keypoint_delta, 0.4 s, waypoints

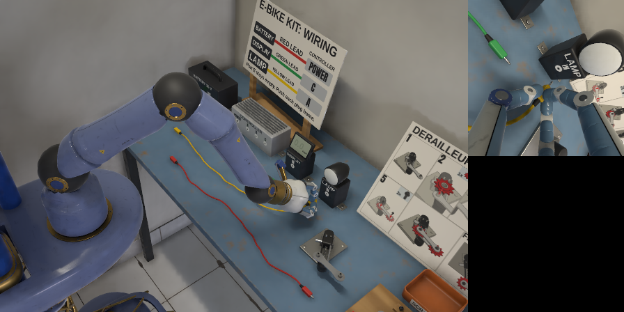R 225 981 871, 61 66 44, 77 -38 -51, 3, tips 0 -13 145, 3 2 141, -10 7 145. Base. Camera 1882, 1 68 73, 100 -1 0

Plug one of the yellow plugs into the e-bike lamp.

R508506505504499500497502504t500508495i502502502m508488493 B500500500
